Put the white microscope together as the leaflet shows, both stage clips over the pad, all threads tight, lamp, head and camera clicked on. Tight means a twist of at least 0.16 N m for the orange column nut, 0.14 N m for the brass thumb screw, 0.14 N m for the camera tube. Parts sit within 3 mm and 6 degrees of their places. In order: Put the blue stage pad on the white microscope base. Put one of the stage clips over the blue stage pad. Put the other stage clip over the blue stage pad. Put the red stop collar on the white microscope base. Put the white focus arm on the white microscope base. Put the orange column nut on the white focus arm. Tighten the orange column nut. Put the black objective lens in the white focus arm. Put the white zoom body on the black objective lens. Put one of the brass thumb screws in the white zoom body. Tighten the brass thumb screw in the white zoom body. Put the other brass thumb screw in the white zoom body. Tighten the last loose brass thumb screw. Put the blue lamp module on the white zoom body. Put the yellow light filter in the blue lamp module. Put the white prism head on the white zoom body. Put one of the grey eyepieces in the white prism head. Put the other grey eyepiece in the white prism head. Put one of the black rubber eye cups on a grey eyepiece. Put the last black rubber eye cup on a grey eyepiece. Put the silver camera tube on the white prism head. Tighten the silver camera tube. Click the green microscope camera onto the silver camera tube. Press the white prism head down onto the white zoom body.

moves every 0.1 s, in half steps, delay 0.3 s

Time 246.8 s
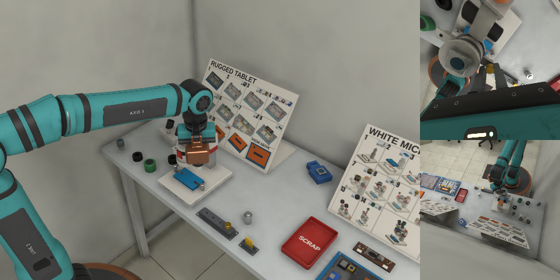C539 R483699472499600501600501504019

hold
R500498496500502500490
hold
hold
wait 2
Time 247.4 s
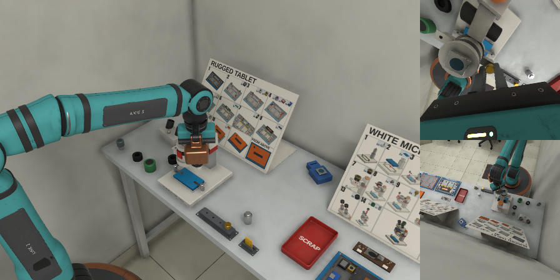C539 R483699472499600501600501503018

R500500496500502500500
R500500496500506500500
R498500498500508500500
R498500498498510500500
R498500496498510500500
R500500496500510500500
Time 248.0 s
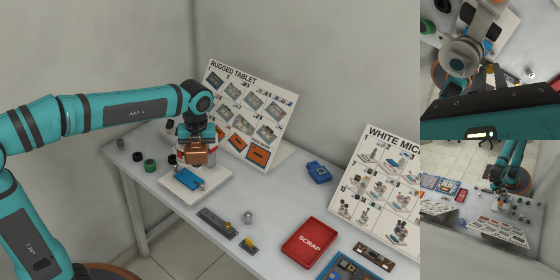C539 R483699472499600501600501501018

hold
hold
hold
hold
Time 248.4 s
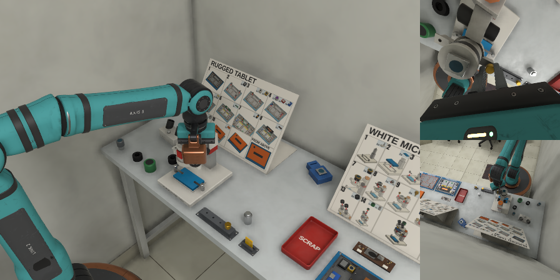C539 R483699472500600501600501496018

hold
R500500496500502500514
R500500496500502500504
hold
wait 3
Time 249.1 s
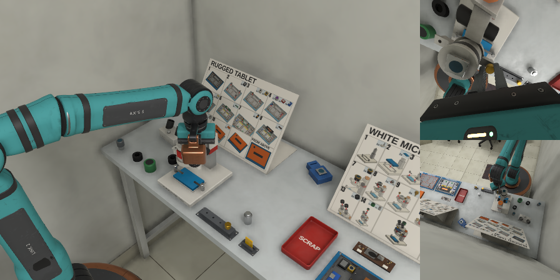C539 R483699472499600501600501495022

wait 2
R500496498500498500500
R500492498500496500500
R500488498500492500500
R500484496500490500500
R502480496500486500500
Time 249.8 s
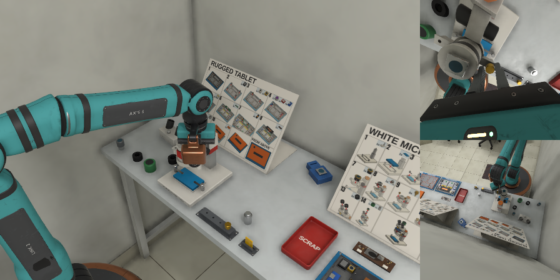C539 R483699472499600501600501495022

R502476496500484500510
R502476494500482500500
R502478492500482500500
R505484486500480500500
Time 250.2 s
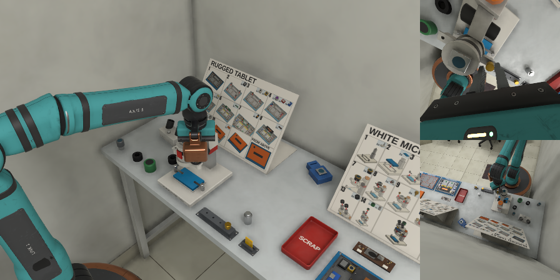C539 R483696472499600500600501501022

R510488479500478500500
R513492469500472500500
R518494460502464500500
R520498455502458498500
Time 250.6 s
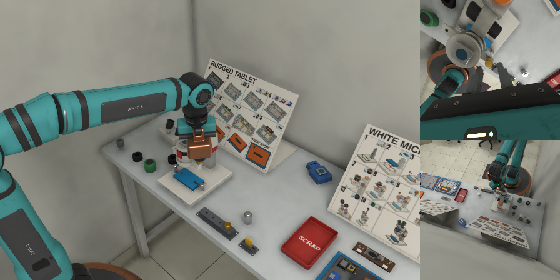C539 R484692471499600500599501514032

R521500454500456498500
R520504456501454498500
R518508458498454499500
R518516460500452500500
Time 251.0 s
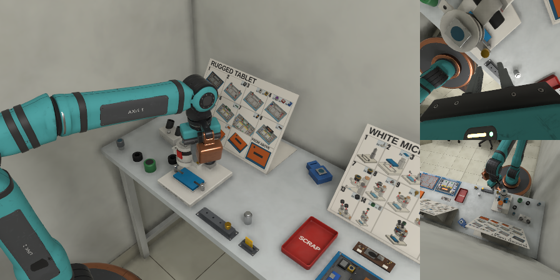C539 R487692465499600501595500532032

R518520462500452500500
R519524462500450500500
R518524461500448497500
R518524463500448497500
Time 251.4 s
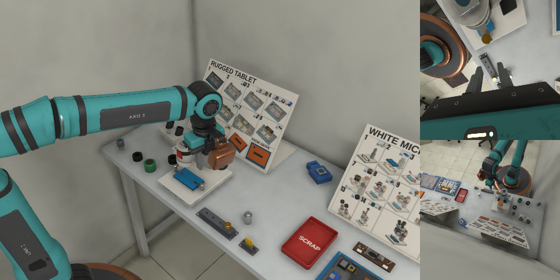C539 R490694458499600501581500559032

R517524463499448499500
R517522464500448500500
R519522461500448500500
R519522462500448500500
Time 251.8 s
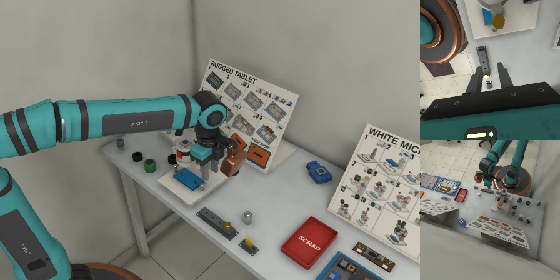C539 R493698453500600500562500578032

R518524461500448500500
R518524462500448500500
R518524460499448498500
R517526462499448498500
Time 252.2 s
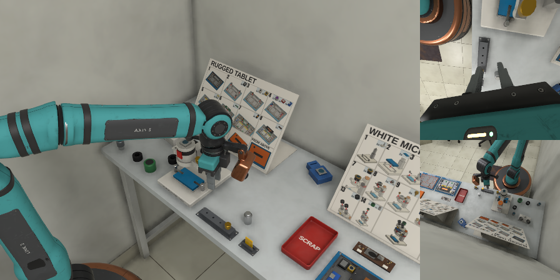C539 R496701447499600500536500593032

R516526463500448498500
R516526464500448500500
R515526464500450500500
R516526465500450500500
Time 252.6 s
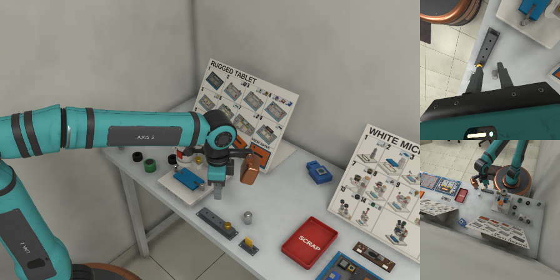C539 R500706441500600500503500600032

R517528464500452500500
R517536467500454500500
R515548469500458500500
R513556475500466500500
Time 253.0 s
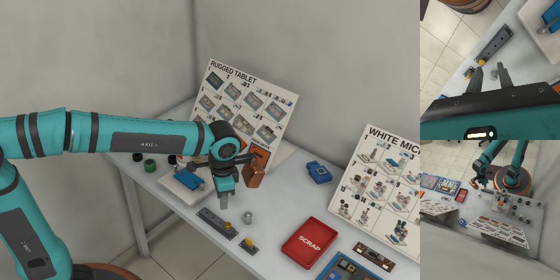C539 R502711435500600500474500596032

R511556479501474498500
R509546482501482498500
R505534487501488498500
R502520492
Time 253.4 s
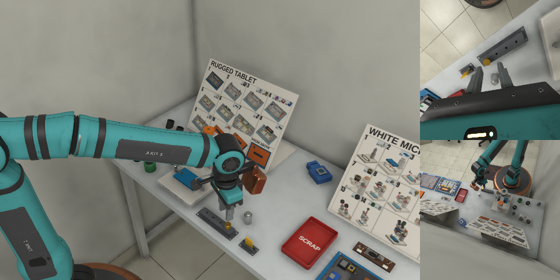C539 R504718431500600500455500589032

R500510496500496500500
hold
R499500497
hold
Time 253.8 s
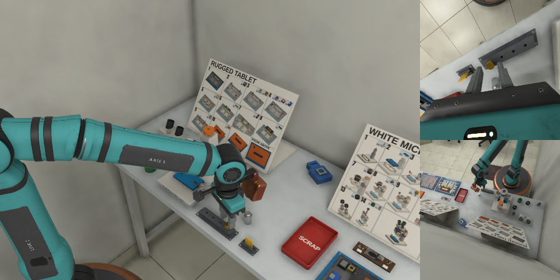C539 R505723430500600500449500586032

hold
R500510500500500500494
R500518500
R500522500
R500520500
R500514500
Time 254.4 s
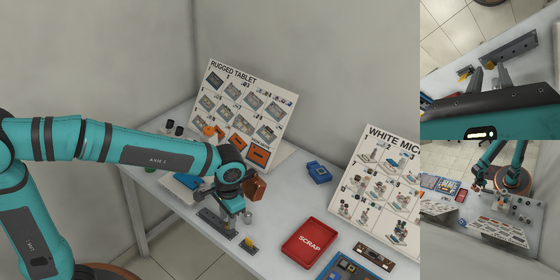C539 R505724430500600500448500586028

R501510498
R499506497
hold
hold
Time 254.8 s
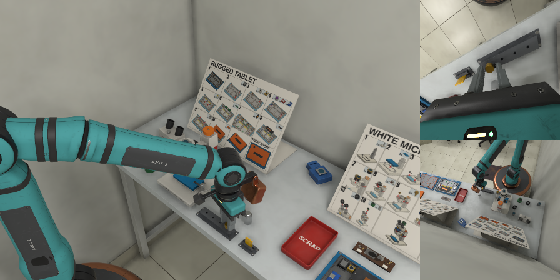C539 R505727430500600500448500586026

hold
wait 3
R501500498500500500497
hold
R501500498500500500497
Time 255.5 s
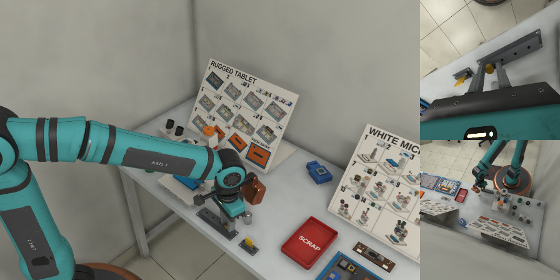C539 R505728430500600500448500586026

R499500497
R499500497502500501497
hold
R499500497502500501497
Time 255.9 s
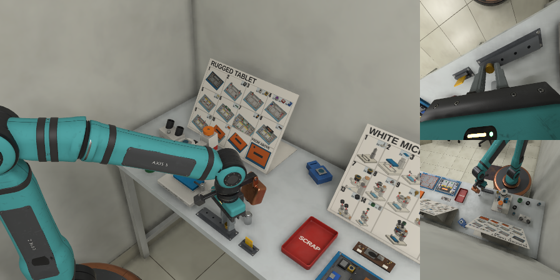C539 R506728430500600500448500586021

hold
R499500497500500500497
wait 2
R499498497
R499496497
R499494497
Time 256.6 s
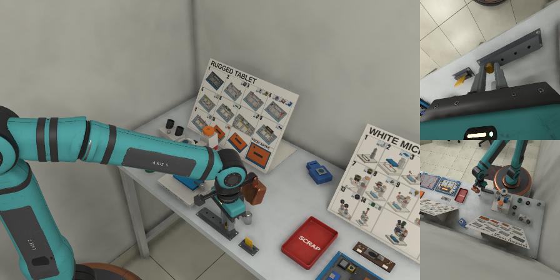C539 R505728430500600500448500586019

R499490497
R499486497
R499482497
R499480497
R499478497
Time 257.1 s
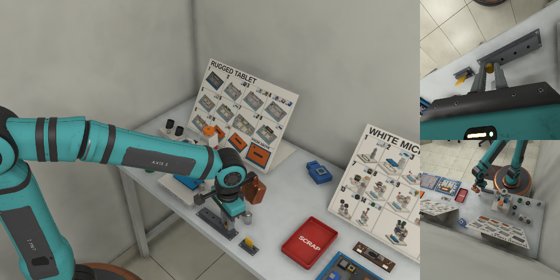C539 R505727430500600500448500586019

R499470497
R499458497
R496442500500494500500
R489432503500486500500
